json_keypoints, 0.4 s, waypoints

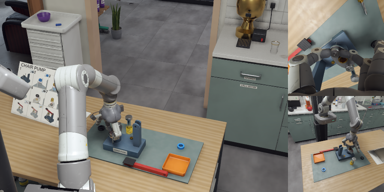R 643 12 109, 0 0 -100, 82 58 0, 20, tips 0 -24 157, 30 113 167, 0 18 159, -30 114 165. Camera -760 -340 1285, 83 11 -55, 13 -99 -1
{"arm": {"points": [643.4, 12.0, 229.0, 626.9, 0.4, 109.1, 659.1, 23.3, 108.9], "thumb": [0.0, -24.5, 156.9], "index": [30.3, 112.8, 166.7], "middle": [0.0, 18.4, 158.5], "ring": [-30.3, 114.4, 165.4]}}

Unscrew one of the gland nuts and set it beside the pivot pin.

{"arm": {"points": [642.7, 12.7, 230.3, 635.6, 3.3, 110.3, 649.3, 21.6, 110.2], "thumb": [0.0, -2.9, 144.9], "index": [30.3, 99.9, 174.7], "middle": [0.0, -14.6, 136.6], "ring": [-30.3, 102.6, 172.9]}}
